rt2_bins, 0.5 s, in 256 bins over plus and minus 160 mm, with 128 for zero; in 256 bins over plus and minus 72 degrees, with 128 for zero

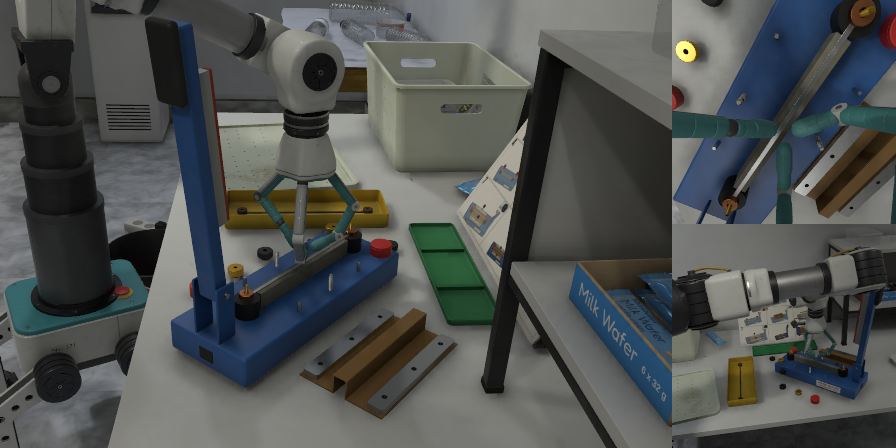R 227 -677 773, 1 -1 -100, 43 -90 1, 16, tips 0 -14 167, 12 8 168, -12 8 168. Base. Camera -184 -1440 1282, 46 76 -45, 87 -50 4

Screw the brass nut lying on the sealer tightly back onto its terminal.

0 150 155 163 128 128 160 232 128 128 128 128 128 128 128 128 128 128 128 128
